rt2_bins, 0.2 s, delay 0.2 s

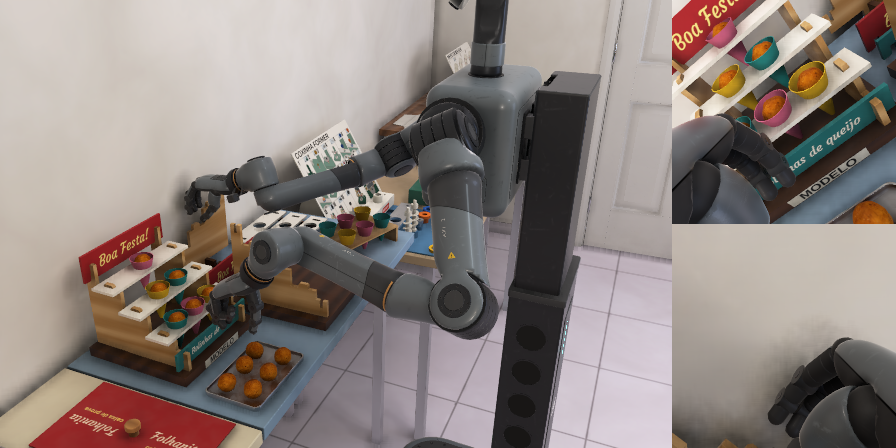R 729 73 172, 44 1 -90, 90 2 44, 19, tips 17 29 124, 25 65 125, 6 65 125, -14 65 121. L 410 378 112, -1 0 -100, -100 -3 1, 46, tips 16 -15 124, 26 -78 125, 6 -78 124, -13 -40 67. Base. Camera -256 1287 837, 40 -81 -42, -90 -44 -1

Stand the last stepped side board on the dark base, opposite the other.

0 130 128 112 128 128 125 203 128 128 128 128 128 128 128 128 128 128 128 128 128 128 128 128 128 128 132 128 128 128 128 128 128 128 128 128 128 128 128 128 128 128
